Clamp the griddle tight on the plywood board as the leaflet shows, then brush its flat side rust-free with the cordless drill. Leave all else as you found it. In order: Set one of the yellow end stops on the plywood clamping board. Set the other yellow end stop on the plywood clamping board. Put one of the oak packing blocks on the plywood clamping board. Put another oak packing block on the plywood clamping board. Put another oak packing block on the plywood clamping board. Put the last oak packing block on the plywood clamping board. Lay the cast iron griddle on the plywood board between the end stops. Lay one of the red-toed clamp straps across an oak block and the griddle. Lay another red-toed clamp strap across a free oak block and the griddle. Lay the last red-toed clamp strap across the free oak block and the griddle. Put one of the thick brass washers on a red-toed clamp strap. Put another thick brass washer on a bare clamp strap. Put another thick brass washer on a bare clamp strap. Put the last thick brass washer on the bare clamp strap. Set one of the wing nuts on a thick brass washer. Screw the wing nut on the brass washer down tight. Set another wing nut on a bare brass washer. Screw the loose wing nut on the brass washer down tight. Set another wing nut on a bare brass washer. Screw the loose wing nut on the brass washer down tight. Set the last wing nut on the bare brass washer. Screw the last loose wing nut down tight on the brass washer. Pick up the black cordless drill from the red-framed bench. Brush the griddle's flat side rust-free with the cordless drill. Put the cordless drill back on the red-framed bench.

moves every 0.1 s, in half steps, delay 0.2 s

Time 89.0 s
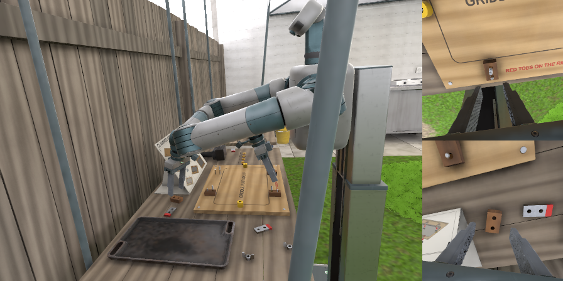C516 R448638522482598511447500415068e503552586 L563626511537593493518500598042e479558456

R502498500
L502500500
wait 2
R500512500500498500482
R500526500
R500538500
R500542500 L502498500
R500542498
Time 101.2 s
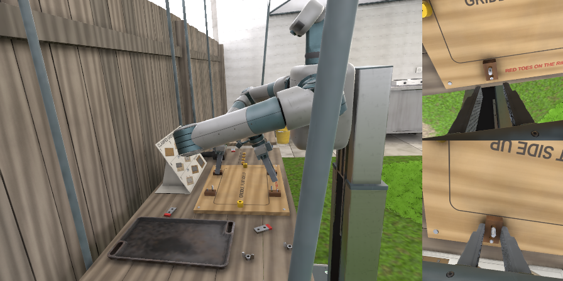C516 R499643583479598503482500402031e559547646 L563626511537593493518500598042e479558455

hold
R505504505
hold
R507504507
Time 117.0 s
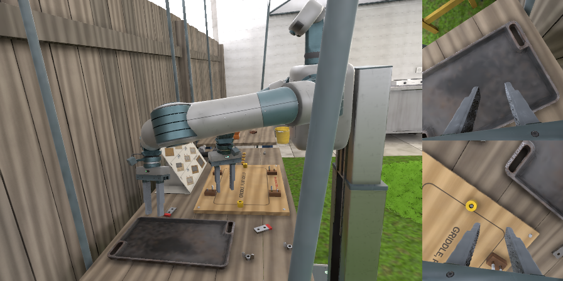C516 R506627492495600505403497475050e503564576 L436627453497596472413511549050e476533401

R516514341491556495500e497508358 L361512435486462523500
R516532363491548497500 L383530446487468521500
R511550405494534499500 L418548464491478516500
R506556444496522501500 L452554480
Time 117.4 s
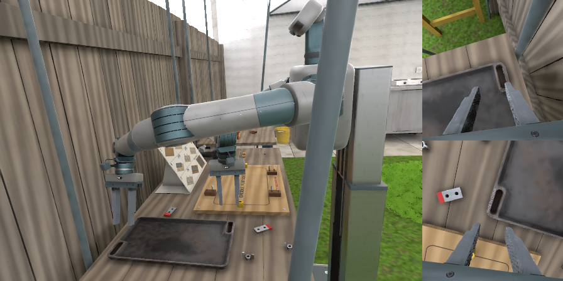C516 R509629463500600502401500511050e500566545 L409628441493593463403503526050e474536412

R504546475496510501500 L479544494
hold
L500508502498500502500
hold
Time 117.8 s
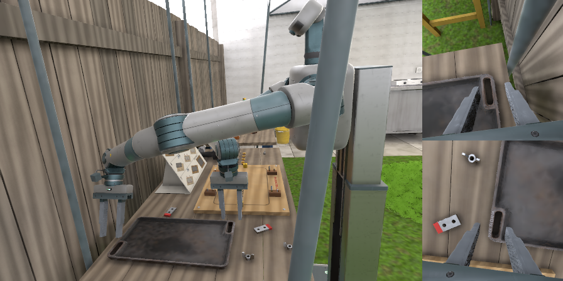C516 R509637455501600501402500520050e502571539 L403635438492592461402500520050e474542418

hold
hold
L503498504
hold
R501498504
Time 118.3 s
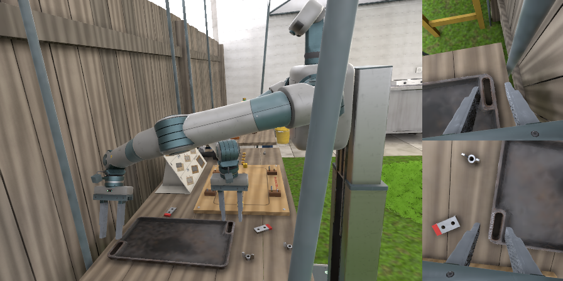C516 R509637455500600500402500520050e503572540 L403636438491591460402500520050e474543418

hold
hold
hold
R505508503500500500467 L504508499500500500467
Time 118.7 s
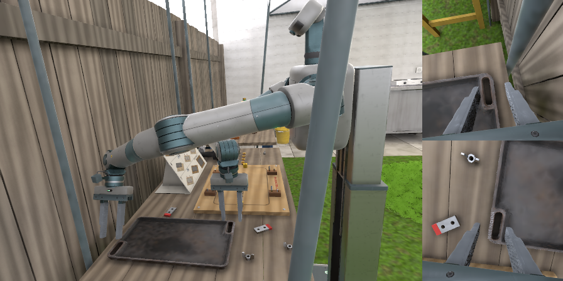C516 R509637455500600500402500520050e503572540 L403636438491591460402500520050e474543419

R507516503 L504518499
R509524503 L504526499
R507526503 L504526499500498500500
R507520503 L504518499
R505512503 L504510499
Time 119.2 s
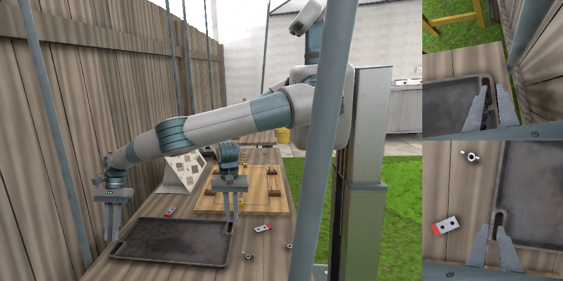C516 R510640456500600500402500520017e503573540 L403639438492591460402500520017e474545419

R504512501 L504512501
R502518502 L504518501
R502526502 L502526502
R502528502 L502528502
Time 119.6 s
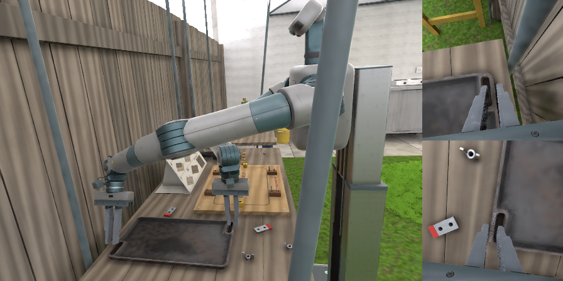C516 R510643456500600500402500520017e504574540 L403642438492591460402500520017e474547420

R502530502 L502528502
R502528502 L504526499
R502520502 L504518499
hold
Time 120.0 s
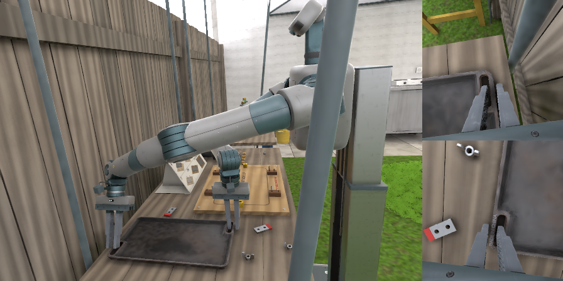C516 R510647456501600500402500520017e505576540 L403646438492591460402500520017e475550422

hold
R502500502500500502483 L502498502500500500483
hold
hold
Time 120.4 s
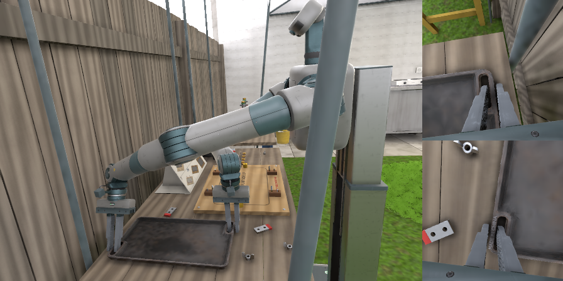C516 R510650456500600500402500520015e506578540 L403649438492591460402500520017e475552423

hold
hold
L504496501500500502500
hold
hold
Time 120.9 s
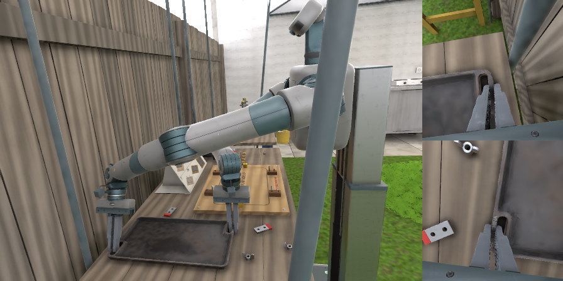C516 R510650456500600500402500520009e506578540 L403649438492591460402500520008e475552423

hold
hold
R502478500 L504476501
R502456500 L504456501
R502434500 L504432501e491458485
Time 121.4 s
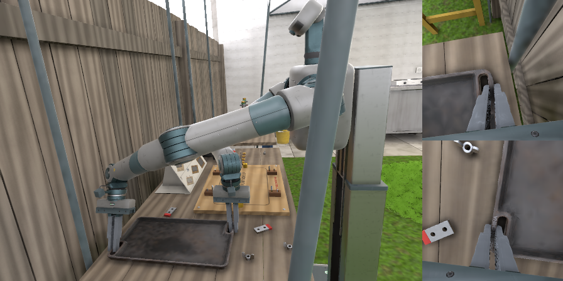C516 R510650456500600500402500520009e506578540 L403649438492591460402500520008e475552423

R502414502 L504410501e489448486
R504396509498496500500 L510400500498496502500e491444485
R507398525498492500500 L516394499498492502500e493444483
R508410555498482500500 L529408491498482500500
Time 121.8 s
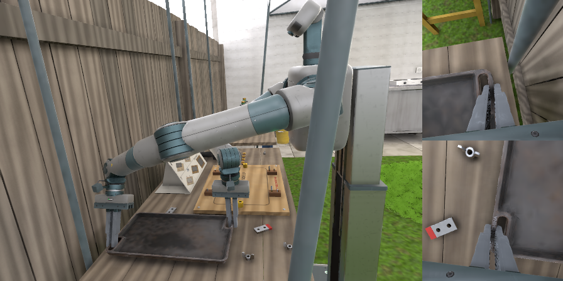C516 R510643456500600501402500520009e504575540 L403642437492592461402500520008e474547419

R509428586498470500500 L542424484498470502500
R509448610498462500500 L557448478500462500500
R510464622500458500500 L567466476500458500500
R504474625500458500500 L573476479500456500500
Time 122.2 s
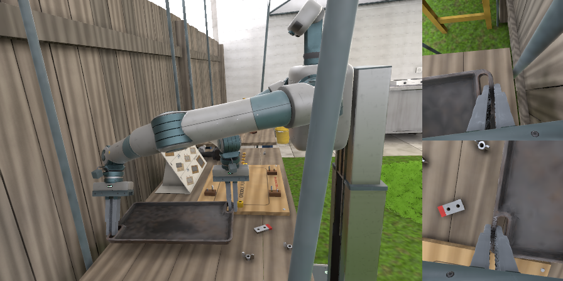C516 R512631467500600500400500506009e501567551 L408630434497591460400500506008e474538412

R502480624500456500500 L578482480500456500500
R497482622500456498500 L584484481500456500500e509496458
R495482621500456498500 L589486486500456500500e512498455
R491484619500456498500 L594486491500456500500e511500457
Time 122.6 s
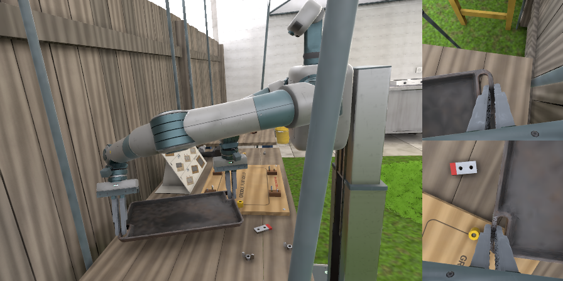C516 R512630485499600500401500485009e501564566 L417629431506592460401500485008e475538406

R491484619500456500500 L601486496500456500500e512502455
R489484620500456500500 L609486505500456500500e514502455
R489484622500458500500 L614486512500456498500e517500456
R491482619500458500500 L616484522500458498500e514502465
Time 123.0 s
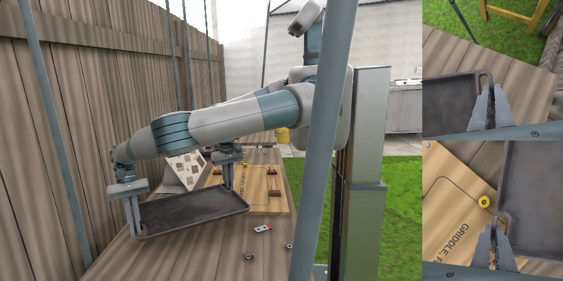C516 R510630506500600500409500459009e506559590 L433629428516592463409499459008e479537395

R494484617500462500500 L617486532500462498500e513502469
R502484611500466500500 L613486543500466500500e507504482
R508484604500470500500 L608486548500470498500e506504487
R512484600500474500500 L603486555500474498500e502506498
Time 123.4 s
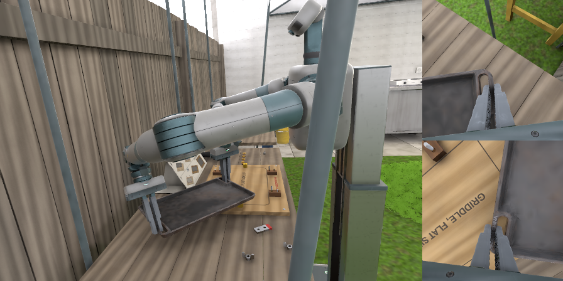C516 R509630522500600500419500442009e513554605 L449629431523592467419500442008e481537389

R515484595500476500500 L600486557500476498500e499508504
R516484593500476500500 L598486560500476498500e497510509
R518484590500478500500 L598486562500478500500e496508511
R518484588502478500500 L598488562500478500500e493508518
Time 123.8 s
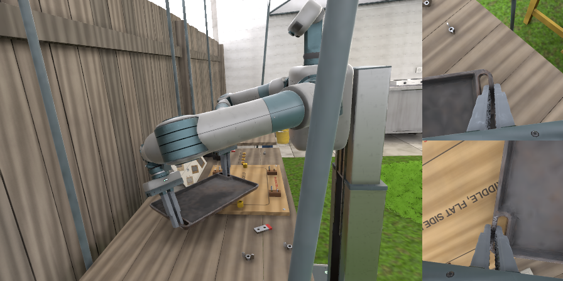C516 R510630540500600499430500429009e526549623 L466629440528592472430500429008e482539386

R518486588502478500500 L598488562500478498500e493510518
R517484586502478500500 L599488564500478498500e490514526
R517484584500478500500 L597486566500478498500e489516530
R517484582500478500500 L597486566500478498500e488514535
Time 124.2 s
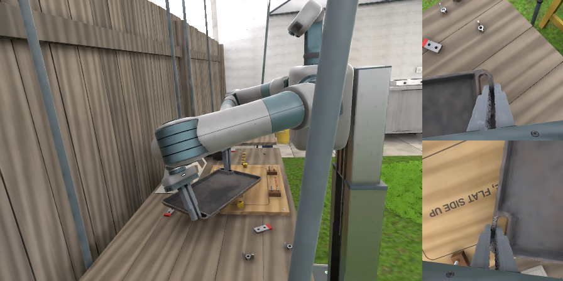C516 R512630552500600500438500422009e535547631 L480629448531592475438500422008e482540387

R517484582500478500500 L599488566500478498500e488516535
R514484581502478500500 L599488568500478498500e487516539
R514484579502478502500 L599488568500478498500e486518545
R514484577502478502500 L600488570500478498500e484518549
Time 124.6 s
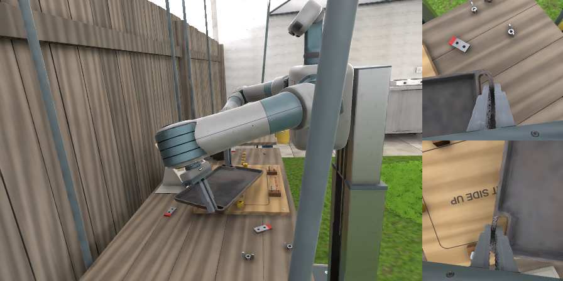C516 R515630566500600499448499415009e547543641 L495629459534592479448500415008e481543391

R515484574502478502500 L600488570500478498500e485520553
R515484574502478502500 L600488572500478498500e484522560
R515484573502478500500 L598488574500478498500e485526566
R515486573502478500500 L598488574502478498500e487524573
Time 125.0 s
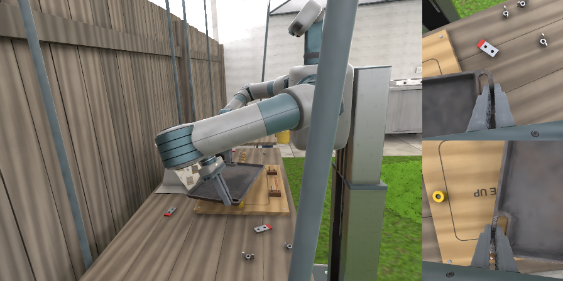C516 R517629578500600499459499409009e560540647 L510629470536592483459499409008e479546397

R515486571502478500500 L599488576502478498500e487524577
R514486569502478502500 L599490576502478498500e490528583
R514484567502478502500 L599490576502478498500e493530587
R512490559502480502500 L590494569502480498500e496530582
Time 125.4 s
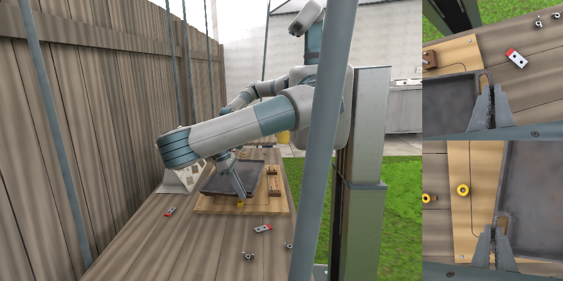C516 R519630590500600499470499405009e571538652 L525629481537592488470500405008e477550408

R510494547502482502500 L575498558501482496500e500528571
R507494529 L549498538e502522546
Le501512526
hold
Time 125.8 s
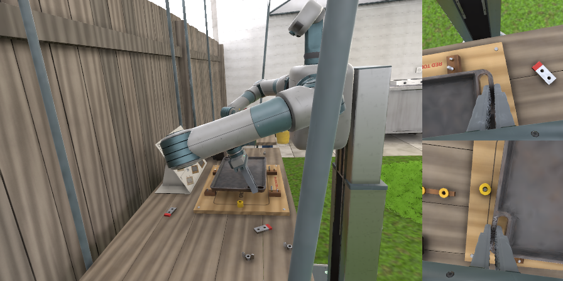C516 R521631600500600499481499402009e581536654 L540630493539592492481500402008e476556423

hold
R502486498
hold
L504490499
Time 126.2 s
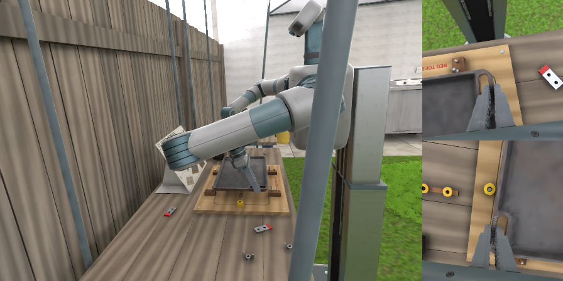C516 R521631601500600499482499402009e581536654 L541630494539592493482500402008e476557424

R501490496 L504492497500498498500
R501494494 L506496497
R501498494502498500500 L505500495
R501500496 L504502497
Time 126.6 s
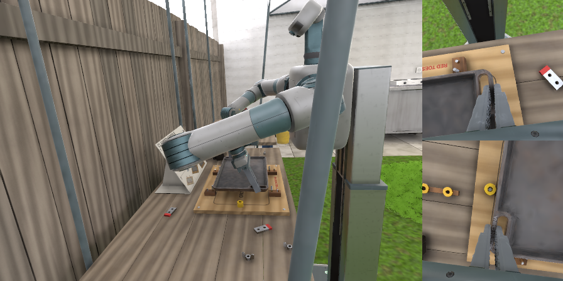C516 R521631601500600499482499402009e581536654 L541630494539592493482500402008e476558424

R501500496 L502504498
R502500498 L502502498
R503500495 L502502498
R504500497 L502502498
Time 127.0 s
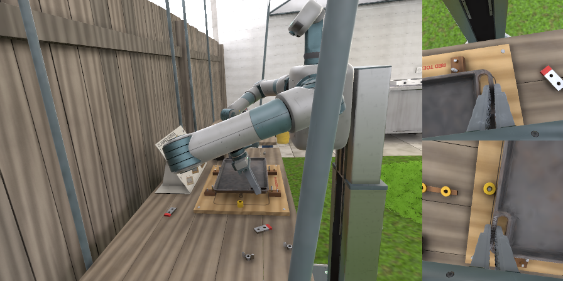C516 R520633601501600500482500402009e580537654 L541633494539592493483500402008e477559423

R504500497 L502504498
R504500497 L502504498
R502500498 L502502498
R501500496 L502502498e501500504
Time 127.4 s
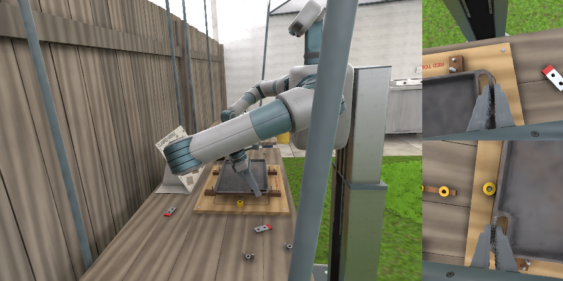C516 R520636601501600500482500402009e580538654 L541635494539592493483500402008e477561423

R501500496 L502502498e501500504
R501500496 L502502498e503504504
R504500497500500502500 L502502498e502504502
R504500497 L502502498e502504502
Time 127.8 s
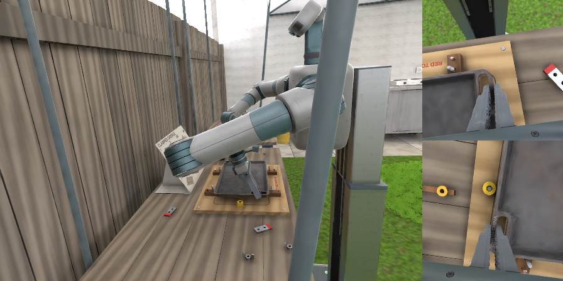C516 R520638601501600500483500402009e579539653 L541637494539592493483500402008e478562423

R504500497 L502502498e502504502
R502500498 L502502498e502504502
R502500498 L500504498e502504502
R501500496 L500504498e502504502
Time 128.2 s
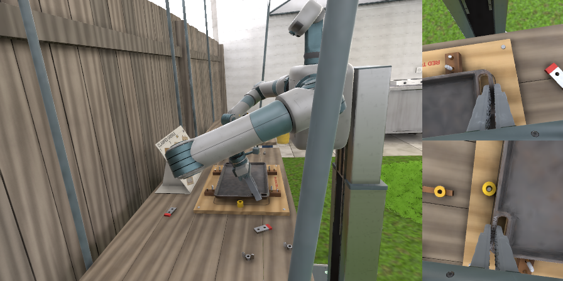C516 R521640601500600499482499402009e579540653 L542640494539592493483500402008e478564423

R501500496 L500504498e502504502
R503500495 L502502498e502504502
R503500495 L502502498e502504502
R504500497 L502502498e502504502
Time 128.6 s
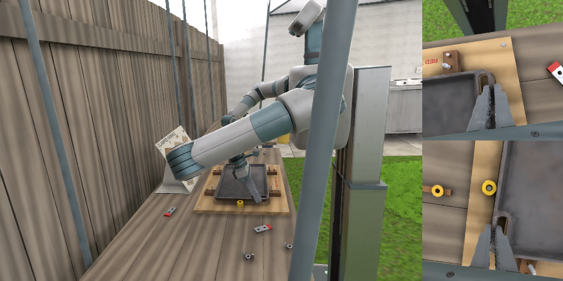C516 R520643601500600499483499402009e578541653 L541642494539592493483500402008e479565423

R504500497 L502502498e502504502
R503500495 L502502498e500502502
Le499500504
R501494496
